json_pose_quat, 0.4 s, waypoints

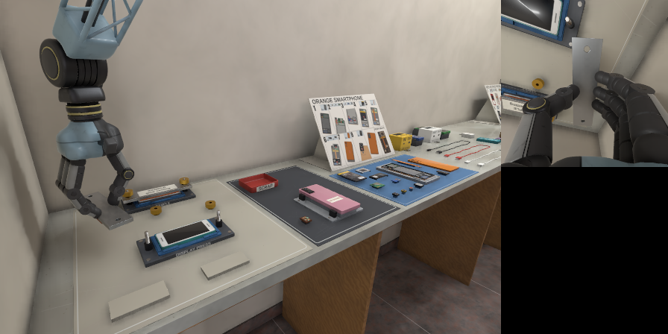R 884 186 100, 1 0 -100, -4 100 0, 24, tips 0 -21 176, 30 26 178, 0 26 178, -30 26 178. Base. Camera 278 323 358, 68 -66 -33, -70 -71 -1
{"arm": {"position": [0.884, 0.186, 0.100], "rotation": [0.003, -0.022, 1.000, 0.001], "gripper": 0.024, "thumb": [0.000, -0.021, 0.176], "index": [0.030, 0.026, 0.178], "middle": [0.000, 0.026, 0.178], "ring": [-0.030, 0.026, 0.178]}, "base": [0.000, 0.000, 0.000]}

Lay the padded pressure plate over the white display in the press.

{"arm": {"position": [0.827, 0.130, 0.102], "rotation": [0.002, -0.336, 0.942, 0.002], "gripper": 0.009, "thumb": [0.000, -0.010, 0.171], "index": [0.030, 0.021, 0.176], "middle": [0.000, 0.020, 0.176], "ring": [-0.030, 0.021, 0.177]}}
